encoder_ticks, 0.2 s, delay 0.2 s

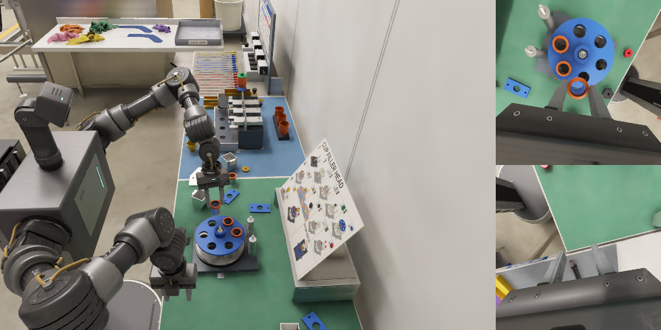R joints 134 44 -121 130 -72 25 -96, 411 -301 1017, 0 0 -100, 100 -5 0, 48. L joints 116 20 -109 107 -58 18 -77, 510 72 989, 6 -25 -97, -98 -20 0, 39. Torso joints 671. Base. Camera 538 -779 1869, 8 77 -64, 100 -8 3
3577,2549,677,3528,1226,2332,957,48,3373,2276,808,3265,1389,2254,1168,39,671,0,0,2048

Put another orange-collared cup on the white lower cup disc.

3578,2549,677,3529,1226,2332,958,48,3380,2154,827,3114,1374,2313,1161,29,671,0,0,2048
